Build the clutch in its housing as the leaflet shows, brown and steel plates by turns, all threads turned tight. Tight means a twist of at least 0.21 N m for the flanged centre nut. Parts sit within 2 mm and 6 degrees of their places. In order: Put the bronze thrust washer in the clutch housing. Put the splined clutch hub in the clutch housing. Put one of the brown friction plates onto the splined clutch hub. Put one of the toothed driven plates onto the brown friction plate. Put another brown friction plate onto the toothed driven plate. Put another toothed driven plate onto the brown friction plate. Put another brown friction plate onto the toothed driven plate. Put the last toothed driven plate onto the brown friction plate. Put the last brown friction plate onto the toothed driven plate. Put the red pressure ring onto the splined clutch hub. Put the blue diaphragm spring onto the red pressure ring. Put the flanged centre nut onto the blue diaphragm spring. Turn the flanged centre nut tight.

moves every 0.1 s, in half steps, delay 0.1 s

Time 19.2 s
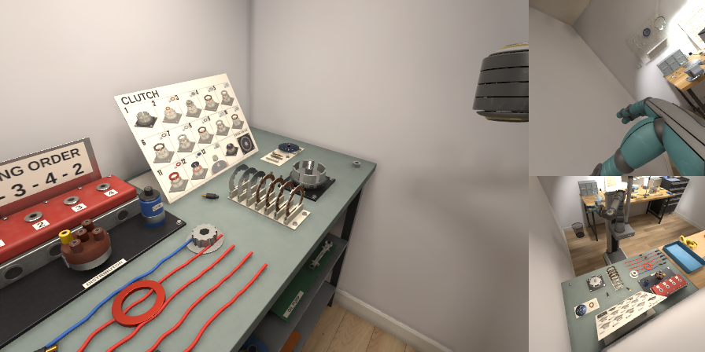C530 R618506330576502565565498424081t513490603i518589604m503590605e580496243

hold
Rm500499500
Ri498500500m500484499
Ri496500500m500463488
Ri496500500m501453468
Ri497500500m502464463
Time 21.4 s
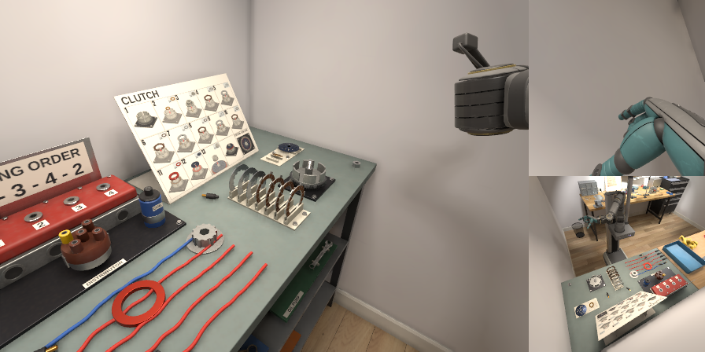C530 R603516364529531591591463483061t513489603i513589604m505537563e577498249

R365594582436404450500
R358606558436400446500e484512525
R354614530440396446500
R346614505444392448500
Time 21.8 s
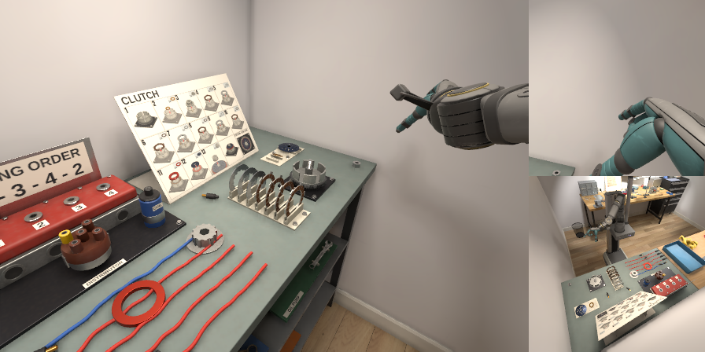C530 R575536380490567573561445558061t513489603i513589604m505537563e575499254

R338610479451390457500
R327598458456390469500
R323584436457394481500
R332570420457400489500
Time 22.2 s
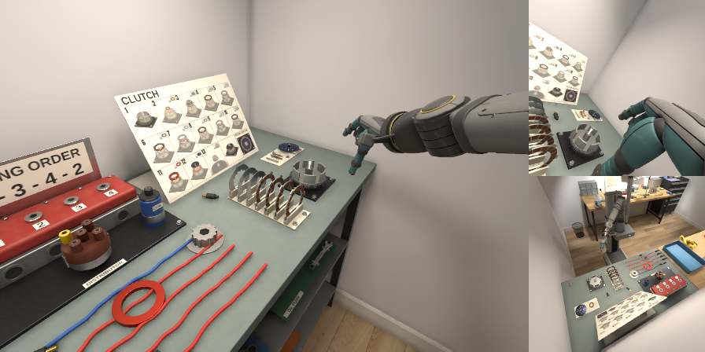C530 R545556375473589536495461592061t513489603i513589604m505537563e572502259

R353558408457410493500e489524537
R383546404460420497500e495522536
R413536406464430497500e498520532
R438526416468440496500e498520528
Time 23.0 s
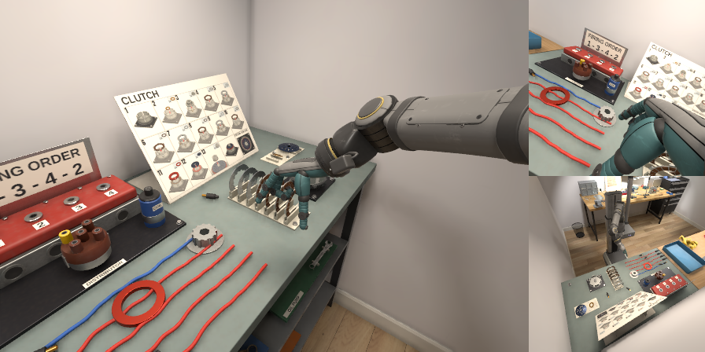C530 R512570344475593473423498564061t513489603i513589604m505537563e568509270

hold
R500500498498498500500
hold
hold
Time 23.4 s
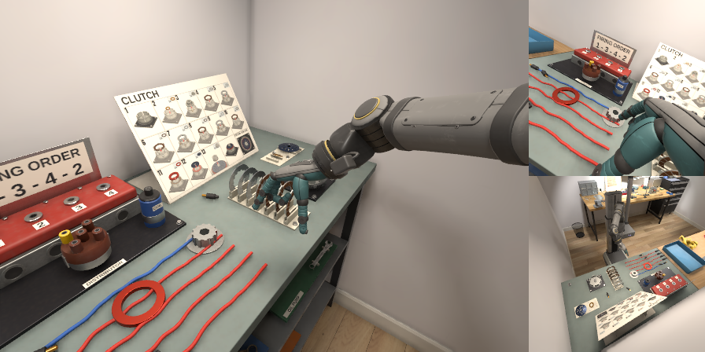C530 R512570342477592470421500561061t513489603i513589604m505537563e568510270

hold
B502497500
B506490501
B511483501
B516475501
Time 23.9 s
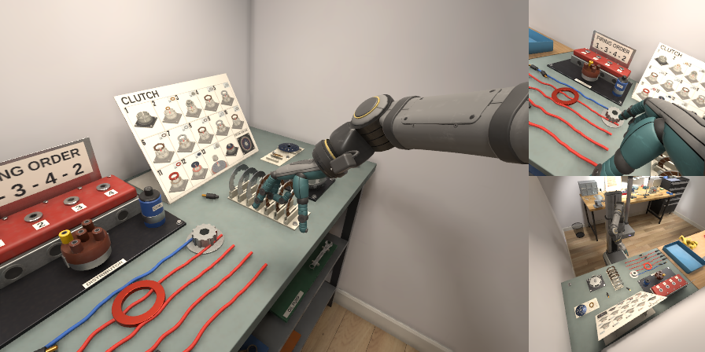C530 R512570344477592470421500561061t513489603i513589604m505537563e568510273

B520469501
B524462502
B527457503
B530452503
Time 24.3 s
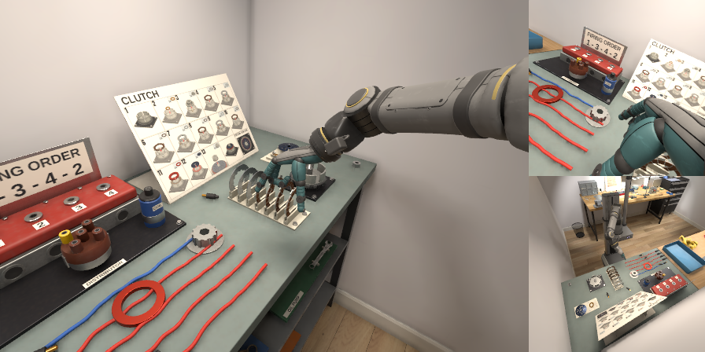C530 R513570359477592470420500561061t513489603i513589604m505537563e569510288

B533448503
B535444503
B537442503
B538440503
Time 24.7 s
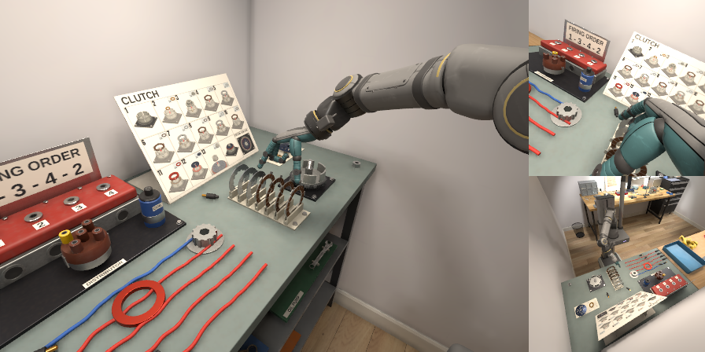C530 R514570384477592469420500560061t513489603i513589604m505537563e571510313

B538440503
B537441503
B537442503
B535444504
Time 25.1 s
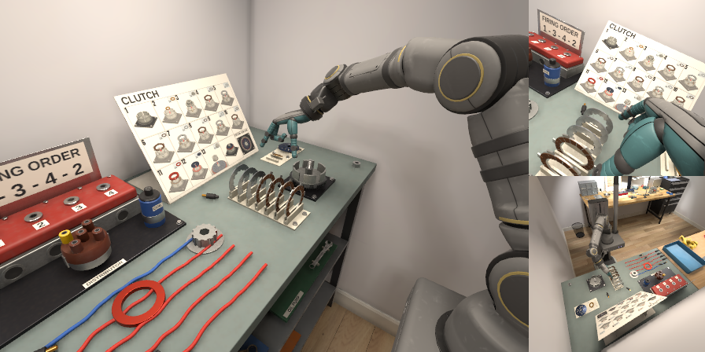C530 R515570414477592469419500559061t513489603i513589604m505537563e573510344

B533448503
B531452503
B528457502
B524462502
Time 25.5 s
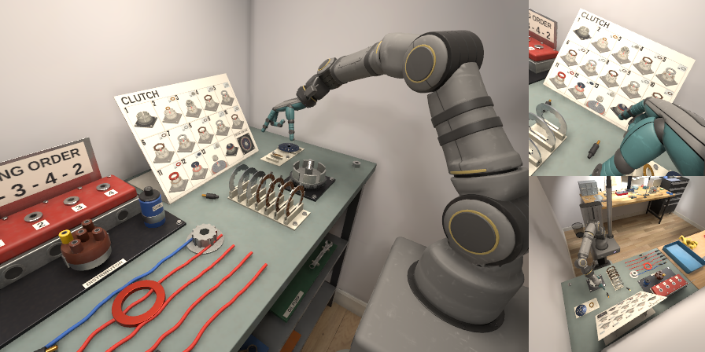C530 R515570438477592469419500558061t513489603i513589604m505537563e574510370

B519469502
B515475502
B511482501
B507490500
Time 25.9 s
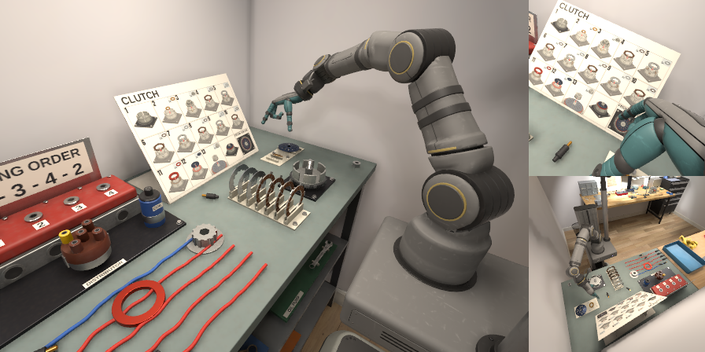C530 R516571457478592468418500558061t513489603i513589604m505537563e575510387

hold
hold
hold
hold
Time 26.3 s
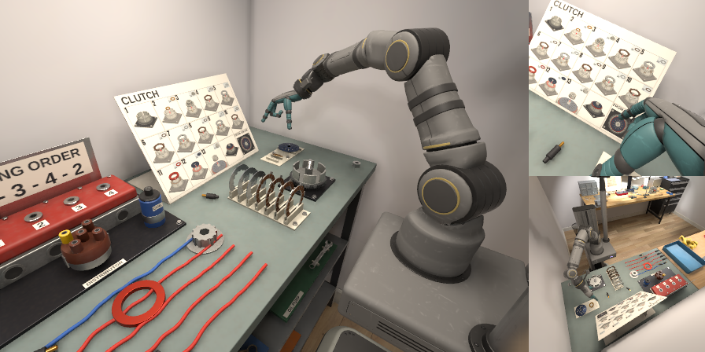C530 R516570459478592469418500558061t513489603i513589604m505537563e575510390

hold
R510506521t500504501i500496501
R519516543t500508501i500491500
R531538566t500511496i500488494
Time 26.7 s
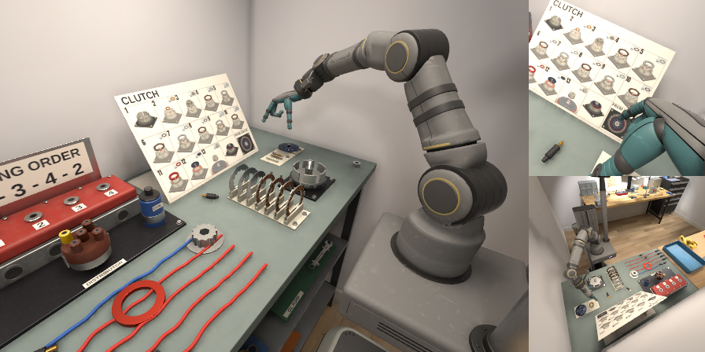C530 R517571461478592469418500558057t513491604i513586605m505537563e575510390

R533558574t500513490i500486487
R535574574500502500500t500512487i500491488
R531578568t500508496i500498500
R522572549t500511498i501491498m500500498
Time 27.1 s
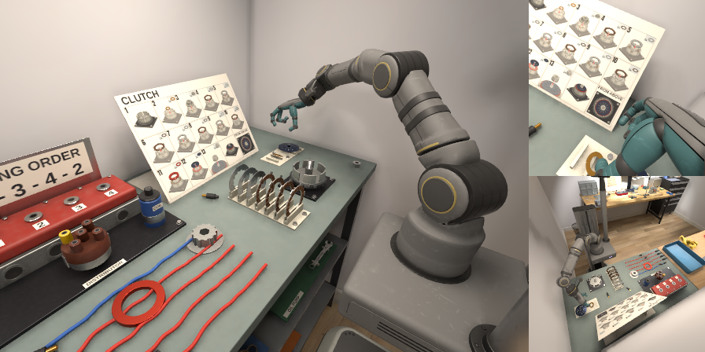C530 R522581474478592468419500558033t513507595i513570593m505537563e575521401

R512560529t500501497i500499497m500500499
R505538512t500502499i500496498
Rt501509497i501491495m500500498
Rt499497498i499503499m500500501
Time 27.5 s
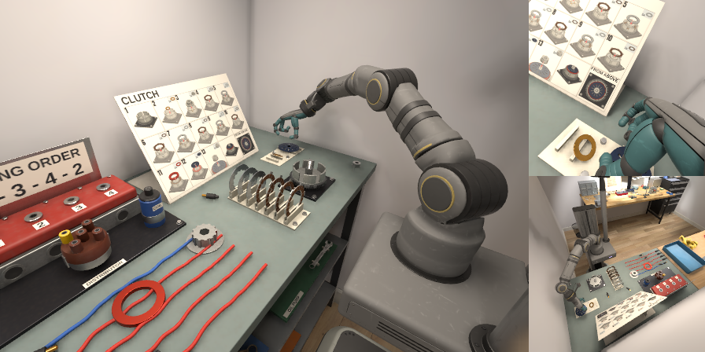C530 R525591479478592468419500558027t513512593i513566593m505537561e576530407

hold
hold
hold
Rt500499500
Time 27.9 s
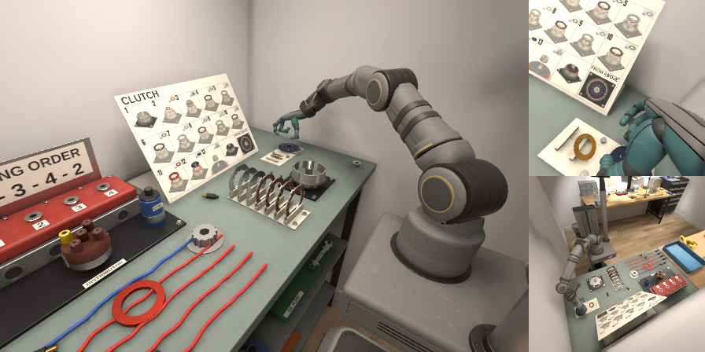C530 R525592479478592469419500558031t512509591i513569591m505537562e576530407

hold
R498498500
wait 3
R493522488
R484546479
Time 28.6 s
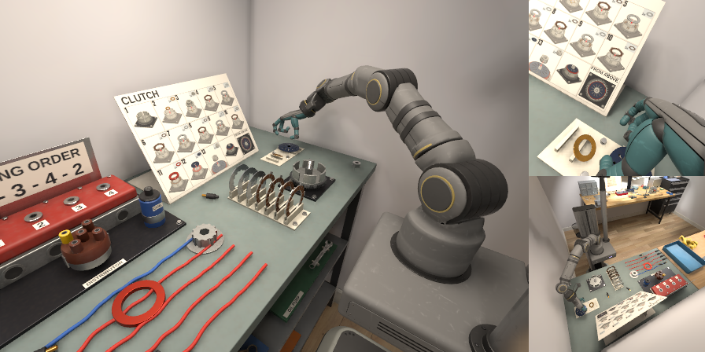C530 R524591479478592469419500558032t512509591i513570591m505537562e576530407

R480558473
R482558475
R486546479
R489534485
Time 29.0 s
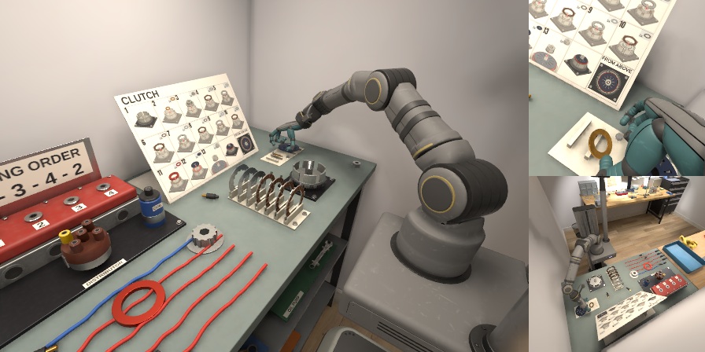C530 R521602475478592469419500558032t512509591i513570591m505537562e575530407

R491526489
R493522492
R496514494
hold
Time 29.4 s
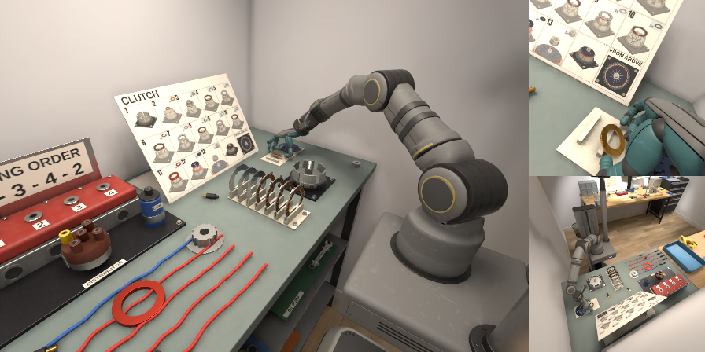C530 R520607473478592469419500558032t512509591i513570591m505537562e574531407

R500500500
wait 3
Rt500502499i500497500
Rt501508499i501492500
Rt501507500i501496500
Rt500503499i500497499m500500499
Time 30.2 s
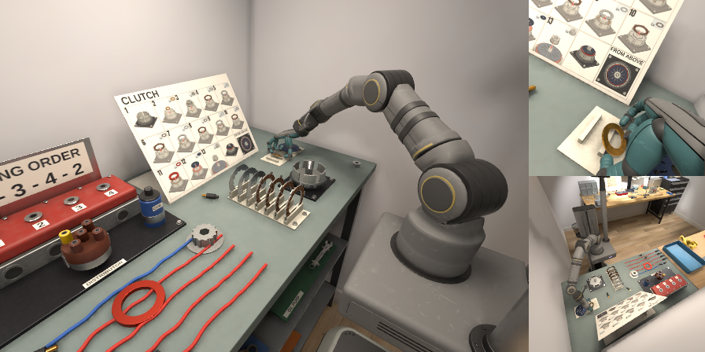C530 R520607473478592469419500558028t513511591i513567592m505537562e574531407

Rt500503499i500497499m500500497
hold
Rm500500497
Rt500503500i500497500m500500497
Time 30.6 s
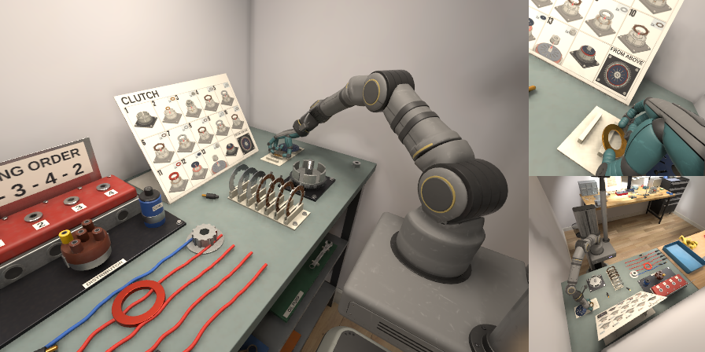C530 R520607473478592469419500558022t513516590i514563591m505537561e574531407

Rt501503500
Ri501496499m500500497
R500498500t501504499
R500480500m500500498
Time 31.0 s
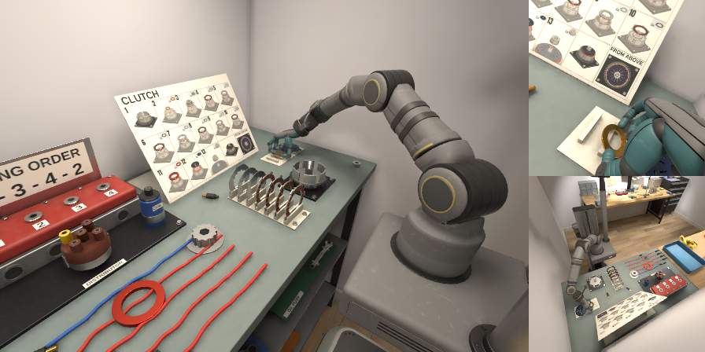C530 R520607473478592469419500558022t514516591i514563591m505537556e574531407

R500462500i500496499m500501498
R500464500
R500480498
hold
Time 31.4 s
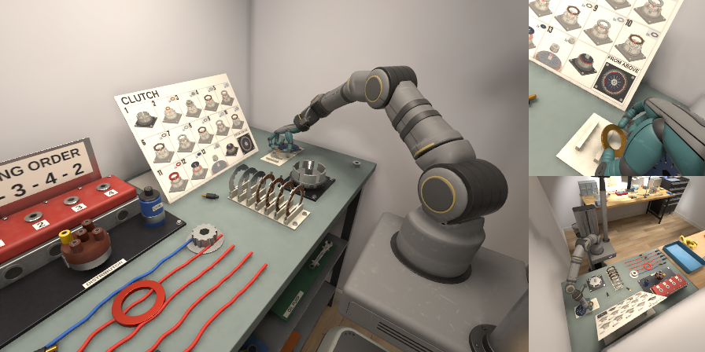C530 R520602473478592469419500558022t514516590i514563591m505538554e574529406

hold
hold
R505478488508494495500
R514456469513488491500
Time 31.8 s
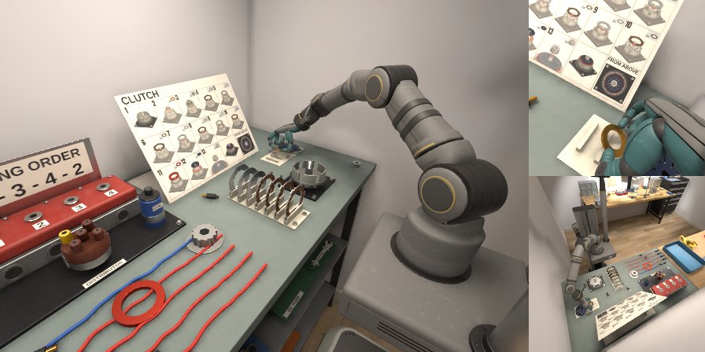C530 R520601472478592469419500558022t514516590i514563591m505538554e574528405

R526438440517482489500
R538436415519480489500
R547440398519482489500
R552448390517482489500
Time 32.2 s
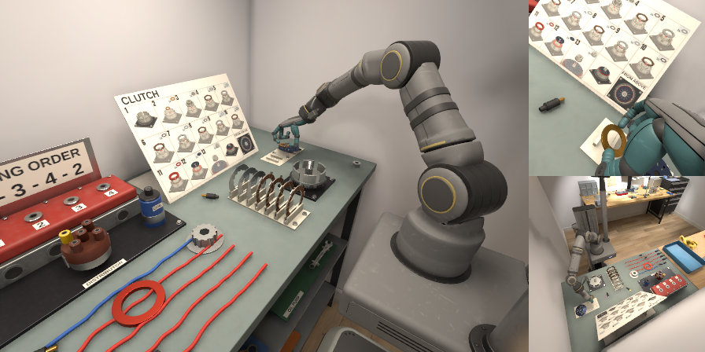C530 R525591462486597478413499550022t514516590i514563591m505538554e576515396

R554456386517482489500
R556464384517482491500
R554476388519480491500
R549492396521480490500
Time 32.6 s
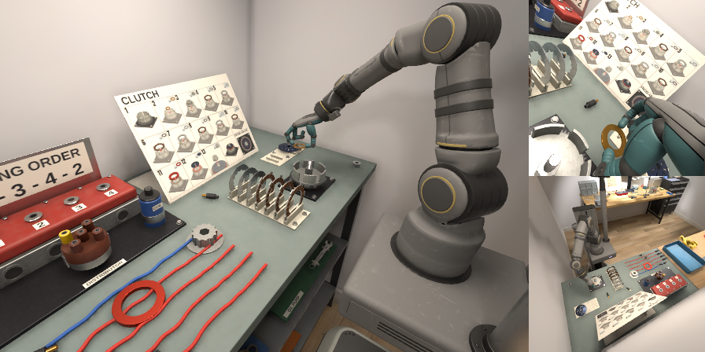C530 R535583441494599489408499540022t514516590i514563591m505538554e583500377

R533512427517482491500
R519526459514486493500
R507524485
Rt499504499
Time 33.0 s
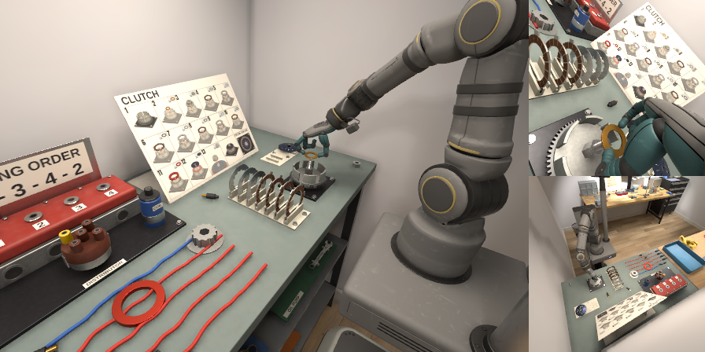C530 R541586430499600500405499530022t514516590i514563591m505538554e588496363

R500504500
hold
hold
hold
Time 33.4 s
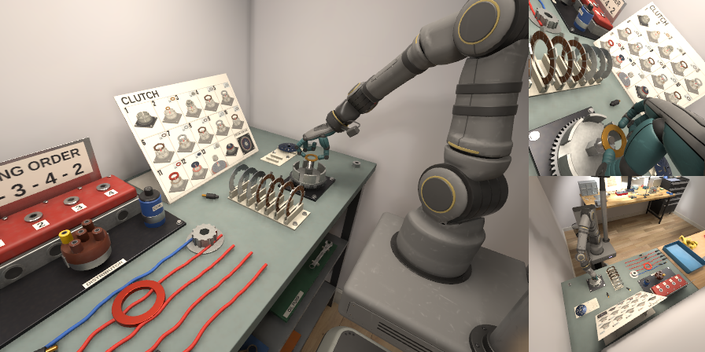C530 R541587429500600500405500530022t513516590i514563591m505538554e588496363

hold
R500500502
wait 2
R498514502496500500500
R496528504490500503500
R496540504488500505500
R498538504488500505500
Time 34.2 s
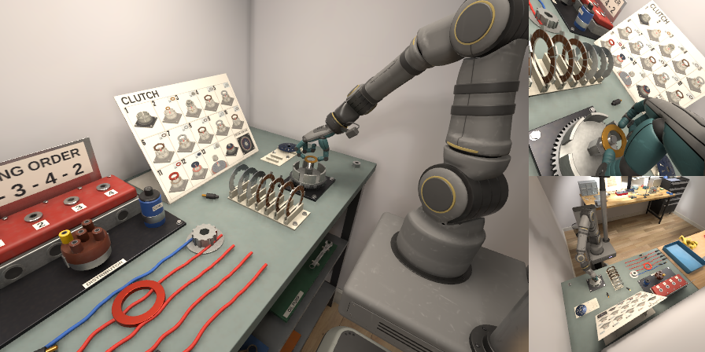C530 R541589429499600498404500530022t513516590i514563591m505538554e587496366

R498526502492500503500
hold
hold
hold
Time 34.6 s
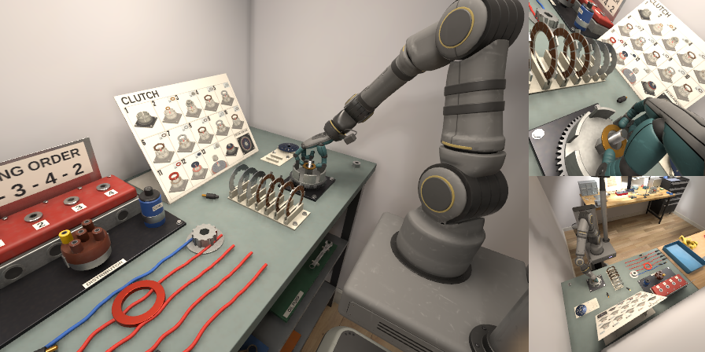C530 R541594430497600492405500530022t513516590i514563591m505538554e586498371

hold
R500500498t500503499i501497499m500499501
R500502498498500498500m500499502
R500506498494500498500
R500508500494500498500i500496499
R500510500494500498500t500504499
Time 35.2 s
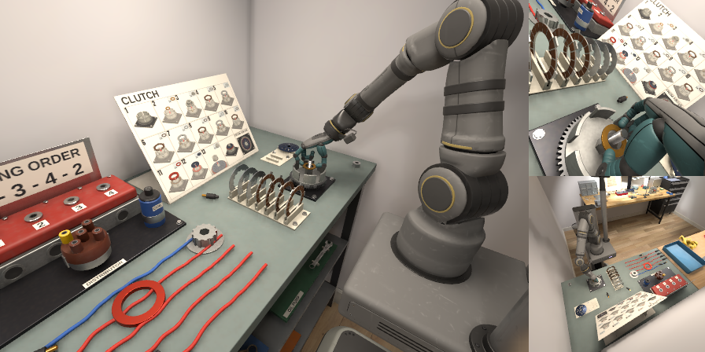C530 R541594430498600491405501530022t513516590i514563591m505537554e586498371

R500512498494500498500m500500501
R498510498494500496500
R498510500491500493500
R498512500491500489500
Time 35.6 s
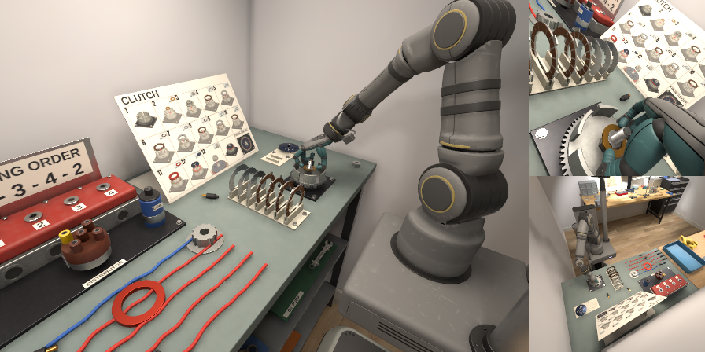C530 R541596430499599487405503530022t513516590i514563591m505537555e585499373

R498510502493500490500t501504500i500497500m500500499
Rt501504500i500498500
Ri500498500
R496500500t501504499i500498500
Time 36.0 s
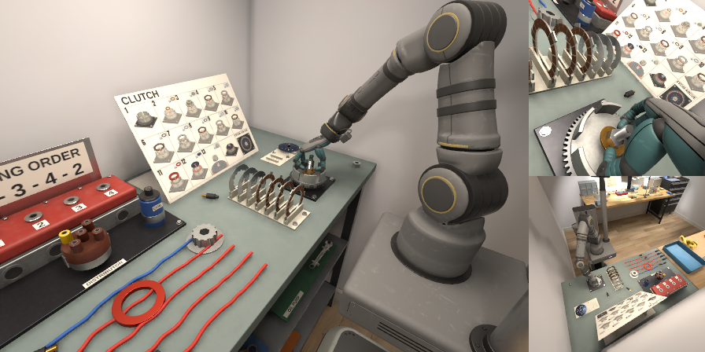C530 R541597429504598482405509530018t513518590i514559591m505537554e584500375

Rt501504499
hold
R496500500
R498500500
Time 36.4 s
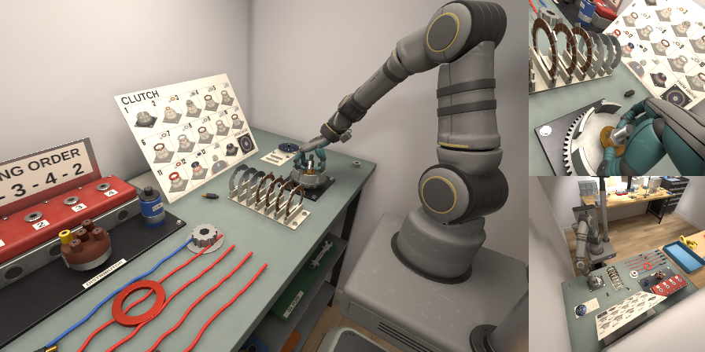C530 R541597429504598482405509529016t513518591i514557591m505537554e584500375

Rm500500501
hold
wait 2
Rt500502499
Rt500501500
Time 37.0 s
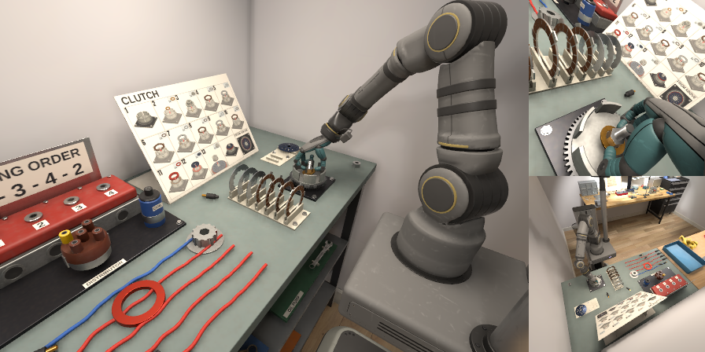C530 R541597429504598482405509530016t513519591i514557591m505537555e584500375

Rt500499500i500501500
Rt500498500i500502500
Rt500497500i500503500
Rt500497500i500503500
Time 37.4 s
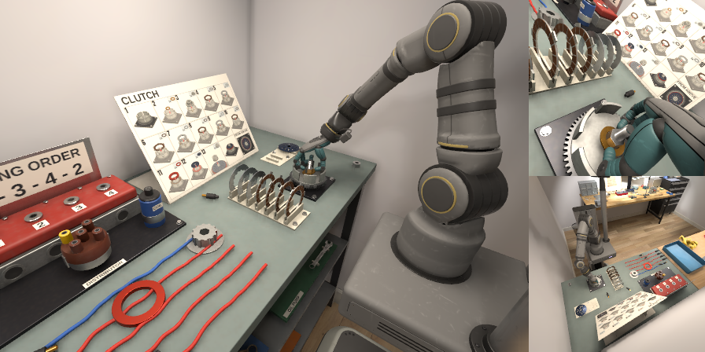C530 R541597429504598482405509530018t513518591i514559591m505537555e584500375

Rt499494500i499506500m500500501
Rt498491500i499507500m500499503
Rt498491499i499506500m500498505
Ri499505500m500498506
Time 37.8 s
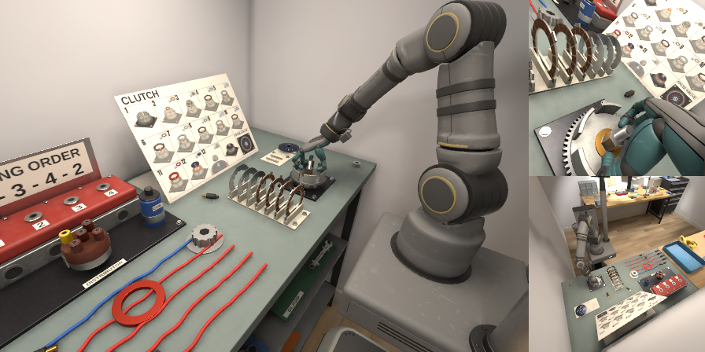C530 R541597429504598482405509529027t512511591i514564591m505536556e584500375

Rt501497499i499505500m500500506
Ri499505501m500501505
Rt502500499i499506501m500502505
Rm500503504
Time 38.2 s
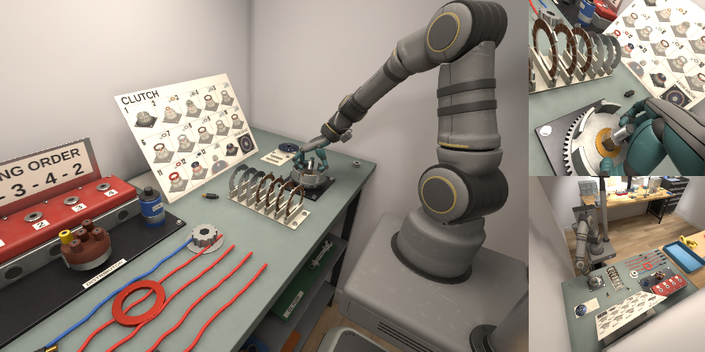C530 R541597429504598482405509529030t511508591i513566591m505535562e584500375

Ri499506500
Rt502500499
Rt502500499i499506500
Rt502500499m501500499
Rt502500499i499506500m501499499
Rm501499498
R496500502m500499498
